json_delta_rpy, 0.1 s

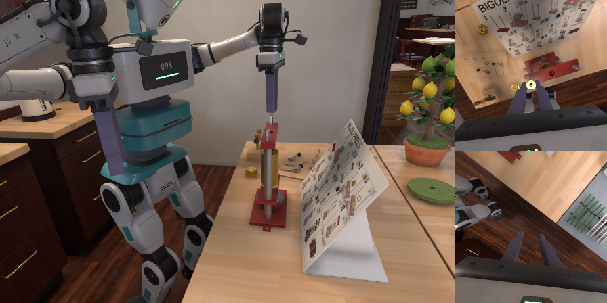R 400 -395 349, 1 0 -100, 77 -64 0, 42. L 462 121 329, 0 0 -100, 21 -98 0, 24. Base. Camera 850 -665 571, -54 74 -41, 82 56 -6

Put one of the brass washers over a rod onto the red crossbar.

{"left": {"position": {"x": -0.6, "y": -0.7, "z": -4.0}, "grip": 0.16}}
